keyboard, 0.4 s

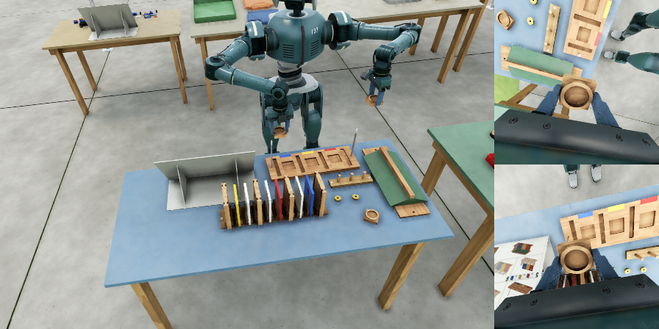R 93 960 1206, -1 100 0, 99 0 17, 57. L 513 857 1269, 0 100 -1, -19 1 98, 57. Base. Camera 1203, -4 69 72, 100 5 0

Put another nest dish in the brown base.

R> d37 f92 x10 L> d87 w33 x10
